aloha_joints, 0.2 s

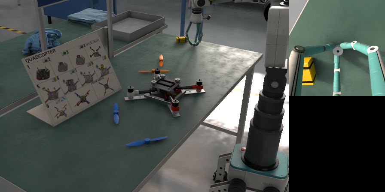R joints 77 78 -81 103 84 -83 -62, 516 -517 17, 0 0 -100, 6 100 0, 17, tips 0 -12 198, 14 8 199, -15 9 199. Torso joints 298. Base. Camera 52 1594 817, 32 -81 -49, -93 -36 0
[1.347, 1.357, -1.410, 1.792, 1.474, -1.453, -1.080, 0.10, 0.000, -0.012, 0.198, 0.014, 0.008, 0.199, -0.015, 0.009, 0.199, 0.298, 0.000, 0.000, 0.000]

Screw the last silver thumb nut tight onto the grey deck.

[1.347, 1.357, -1.410, 1.792, 1.474, -1.453, -1.080, 0.01, 0.000, 0.002, 0.194, -0.007, -0.004, 0.191, 0.006, -0.004, 0.190, 0.298, 0.000, 0.000, 0.000]
